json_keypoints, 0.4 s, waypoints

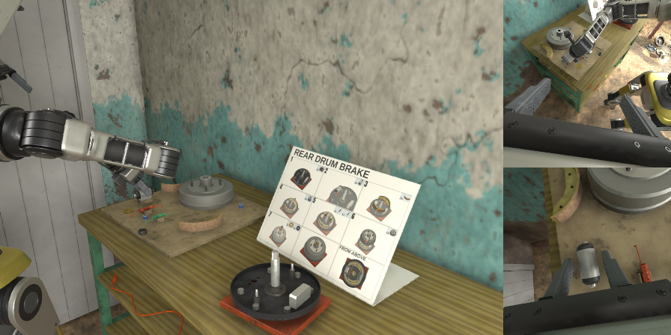R 499 -225 55, 44 -34 -83, -61 -79 0, 46. L 411 123 389, -7 -77 -64, -98 16 -9, 110. Base. Camera -825 -841 631, 93 17 -34, 18 -98 -2
{"right": {"points": [446.2, -183.8, 154.3, 519.6, -198.5, 54.9, 479.3, -250.8, 54.7]}, "left": {"points": [419.2, 215.0, 465.4, 347.3, 133.3, 383.1, 475.1, 112.6, 394.5]}, "base": [0.0, 0.0, 0.000]}

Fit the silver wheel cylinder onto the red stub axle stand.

{"right": {"points": [446.4, -183.6, 151.9, 507.3, -214.6, 52.4, 491.2, -235.0, 52.3]}, "left": {"points": [418.9, 215.4, 465.5, 346.9, 133.6, 383.2, 474.8, 113.0, 394.6]}, "base": [-0.4, 0.0, 0.000]}
